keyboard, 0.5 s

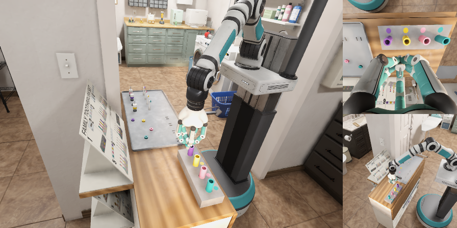R 110 471 575, 0 100 0, -62 1 -79, 18, tips 0 -15 146, 15 -4 146, 10 14 146, -11 15 146, -16 -5 146. Base. Camera 632, 5 53 85, 100 -9 0

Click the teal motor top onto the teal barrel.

> d60 r1 s101 x3
